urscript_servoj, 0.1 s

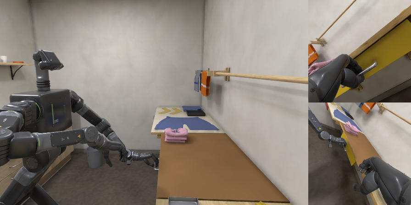R joints 83 65 -96 123 63 -35 23, 427 -161 952, 12 13 -98, 69 70 18, 43, tips 15 18 125, 21 76 125, 3 75 126, -13 76 122, -27 78 110. L joints 35 31 -73 62 -69 -41 134, 605 230 721, 71 0 -71, -71 2 -71, 0, tips 15 -36 123, 20 -50 124, 4 -49 123, -12 -53 121, -28 -52 109. Torso joints 322. Base. Camera 660 -983 1390, -5 98 -18, 100 5 -1
servoj([1.4563, 1.1425, -1.6797, 2.1492, 1.0974, -0.6193, 0.4067]) # right
rq_move(142) # right
set_thumb([0.015, 0.018, 0.125]) # right
set_index([0.021, 0.076, 0.125]) # right
set_middle([0.003, 0.075, 0.126]) # right
set_ring([-0.013, 0.076, 0.122]) # right
set_little([-0.027, 0.078, 0.110]) # right
servoj([0.6164, 0.5406, -1.2799, 1.0741, -1.1994, -0.7107, 2.3318]) # left
rq_move(255) # left
set_thumb([0.015, -0.036, 0.123]) # left
set_index([0.020, -0.050, 0.124]) # left
set_middle([0.004, -0.049, 0.123]) # left
set_ring([-0.012, -0.053, 0.121]) # left
set_little([-0.028, -0.052, 0.109]) # left
set_torso([0.322])
set_base([0.000, 0.000, 0.0000])

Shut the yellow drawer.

servoj([1.4560, 1.1421, -1.6800, 2.1483, 1.0977, -0.6188, 0.4062]) # right
set_middle([0.004, 0.075, 0.125]) # right
servoj([0.6235, 0.5346, -1.2766, 1.0612, -1.2010, -0.7044, 2.3411]) # left
set_thumb([0.016, -0.053, 0.117]) # left
set_index([0.021, -0.047, 0.122]) # left
set_middle([0.005, -0.048, 0.122]) # left
set_little([-0.028, -0.050, 0.108]) # left
set_base([0.000, 0.000, 0.0001])
